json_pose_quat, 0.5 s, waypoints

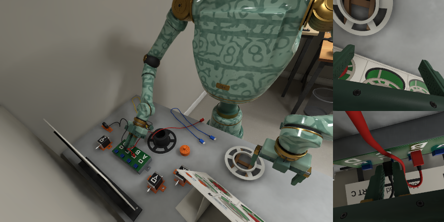R 526 -303 56, 83 -2 -56, 2 100 0, 15. L 350 272 150, 1 0 -100, 0 100 0, 110. Base. Camera 714 188 697, -53 -51 -68, -59 79 -13
{"right": {"position": [0.526, -0.303, 0.056], "rotation": [0.471, 0.009, 0.882, -0.006], "gripper": 0.015}, "left": {"position": [0.350, 0.272, 0.150], "rotation": [0.003, 0.001, 1.000, 0.000], "gripper": 0.110}, "base": [0.000, 0.000, 0.000]}

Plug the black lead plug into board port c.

{"right": {"position": [0.526, -0.303, 0.041], "rotation": [0.469, 0.009, 0.883, -0.006], "gripper": 0.000}, "left": {"position": [0.351, 0.271, 0.150]}}
